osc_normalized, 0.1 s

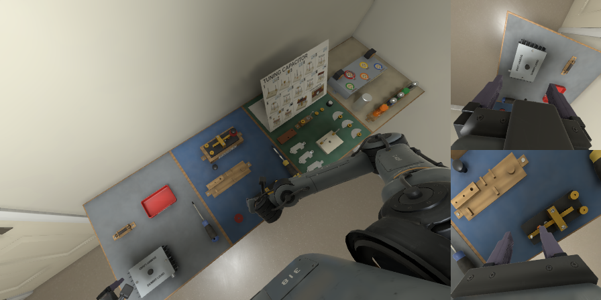R 216 -201 90, 23 -11 -97, -43 -90 0, 55. L 221 325 219, 11 -9 -99, 99 14 10, 94. Base. Head -36 69. Camera 205 -33 955, 29 -22 -93, -59 -81 0

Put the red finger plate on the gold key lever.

[-0.004, 0.032, -0.004, -0.004, -0.040, 0.232, -0.18, 0.000, 0.000, 0.000, 0.000, 0.000, 0.000, -1.00, 0.000, 0.000, 0.000, 0.000, 0.000]
